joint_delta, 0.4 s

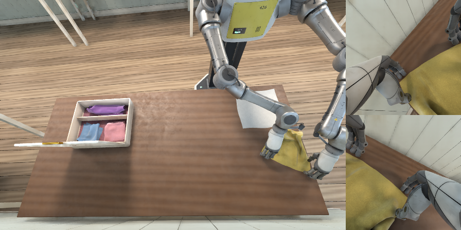R joints 73 7 -82 59 39 -79 101, 759 66 23, 0 0 -100, 90 -43 -1, 53, tips 13 16 134, 25 85 135, 7 85 135, -11 86 132. L joints 77 38 -97 53 99 -28 5, 855 243 24, -1 0 -100, -90 43 1, 53, tips 13 -16 134, 24 -86 135, 6 -86 135, -11 -86 132. Torso joints 712. Base. Camera 996 -382 999, -44 -7 -89, 2 100 -9

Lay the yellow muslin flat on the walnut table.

R497496498493498505500500t500500500i500500500m500500500r500500500 L495494505489502499492501t500500500i500500500m500500500r500500500
